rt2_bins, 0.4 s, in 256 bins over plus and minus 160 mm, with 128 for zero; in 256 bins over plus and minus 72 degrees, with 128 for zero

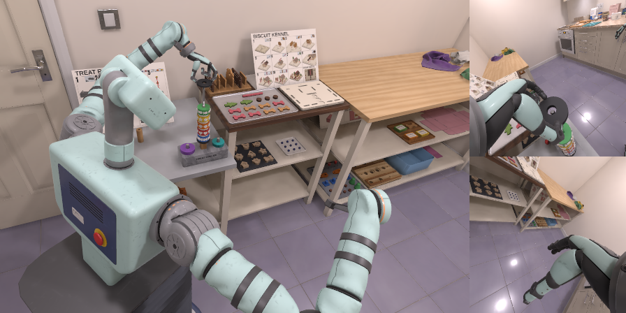R 430 -499 267, 0 0 -100, 100 0 0, 81, tips 13 -10 103, 18 89 104, 3 90 105. L 582 203 377, -28 -37 -89, -81 58 2, 33, tips 14 -8 96, 13 -69 95, 5 -38 52. Base. Camera -212 -526 942, 62 43 -65, 62 -78 8

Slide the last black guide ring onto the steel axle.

0 128 128 128 128 128 128 0 128 128 128 128 128 128 128 128 128 128 128 96 128 128 128 200 128 128 128 128 128 128 128 128 128 128 128 128
